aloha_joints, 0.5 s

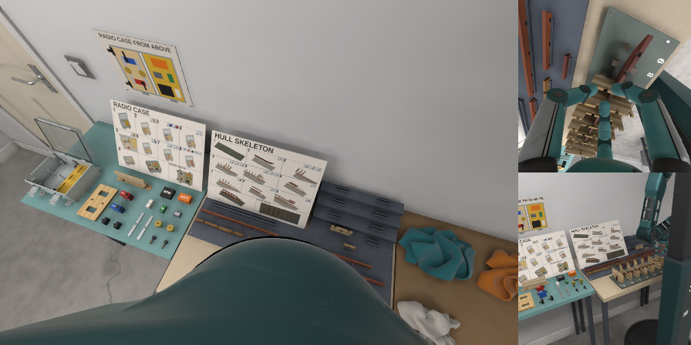R joints 84 -24 121 38 -83 117, 172 -159 911, 3 8 -100, -95 32 0, 25, tips 0 -21 152, 18 10 153, -18 10 152. Torso joints 835. Base. Camera 98 12 1716, 52 9 -85, 16 -99 0
[1.460, -0.420, 2.112, 0.666, -1.452, 2.041, 0.17, 0.000, -0.021, 0.152, 0.018, 0.010, 0.153, -0.018, 0.010, 0.152, 0.835, 0.000, 0.000, 0.000]

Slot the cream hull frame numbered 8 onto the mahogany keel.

[1.274, -0.204, 1.911, 0.824, -1.803, 1.422, 0.17, 0.000, -0.022, 0.152, 0.018, 0.010, 0.153, -0.018, 0.010, 0.152, 0.835, 0.000, 0.000, 0.000]
